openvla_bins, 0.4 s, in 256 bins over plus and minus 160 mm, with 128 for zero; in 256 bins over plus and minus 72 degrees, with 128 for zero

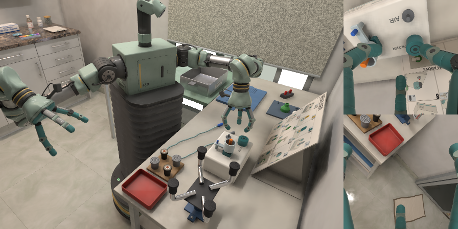R -323 59 685, 73 65 19, -24 51 -83, 142, tips 0 -82 147, 71 41 147, -71 41 147. L 269 45 880, 5 92 40, 38 -38 84, 62, tips 0 39 147, 34 -20 146, -34 -20 147. Base. Camera 705, 4 -82 -57

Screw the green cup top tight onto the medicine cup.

128 128 128 128 128 128 255 128 128 128 128 128 128 128 128 128 184 97 182 118 119 108 112 128 128 128 128 128 128 128 128 128 128 128 128
